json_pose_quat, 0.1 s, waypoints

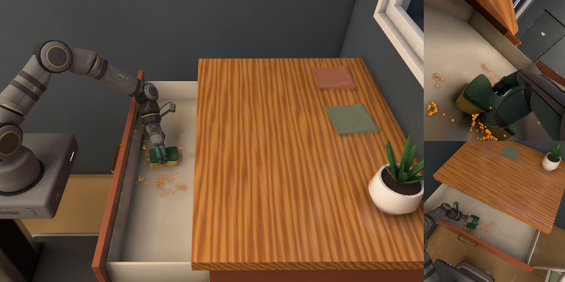R 468 145 18, 17 -22 -96, 13 -96 24, 37, tips 13 14 105, 18 64 106, 4 64 106. Camera 624 -684 916, 0 71 -71, 100 -1 0
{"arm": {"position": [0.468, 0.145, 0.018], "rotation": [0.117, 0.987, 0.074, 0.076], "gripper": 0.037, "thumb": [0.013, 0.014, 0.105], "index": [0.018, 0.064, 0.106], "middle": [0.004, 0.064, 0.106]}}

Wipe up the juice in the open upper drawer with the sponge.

{"arm": {"position": [0.466, 0.190, 0.017], "rotation": [0.115, 0.988, 0.075, 0.076], "gripper": 0.022, "thumb": [0.013, 0.019, 0.104], "index": [0.018, 0.058, 0.105], "middle": [0.004, 0.059, 0.105]}}
